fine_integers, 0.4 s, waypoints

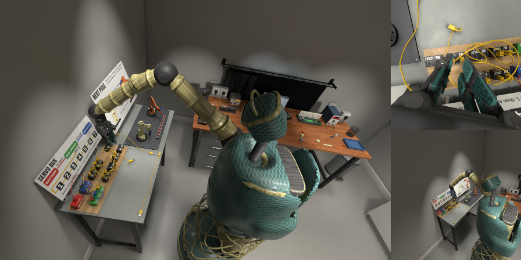R 813 -290 161, -22 11 -97, 48 88 0, 21. Base. Camera 400 503 1140, -10 -71 -70, -99 -1 15
81279,-28983,16126,-7203,-28099,-827,2105,0,0,0

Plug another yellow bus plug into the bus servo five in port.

77574,-26772,16067,984,-26109,268,2880,1,0,-1
